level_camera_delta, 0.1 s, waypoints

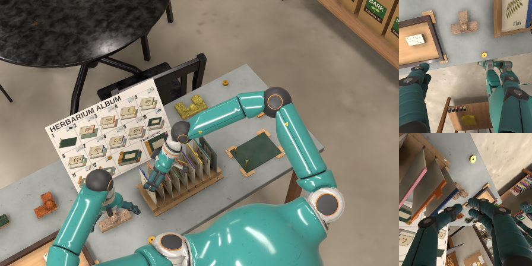R -207 1423 750, -50 80 -33, -5 -41 -91, 10, tips 0 -14 145, 12 13 147, -12 13 147. L -305 1377 607, -1 100 -1, 95 1 32, 126, tips 0 75 145, 12 -74 147, -12 -74 147. Base. Camera 1620, -2 83 56, 100 3 0

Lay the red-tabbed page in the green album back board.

R521504516499516479501t500500500i500500500m500500500 L500500499501500501500 B500500500
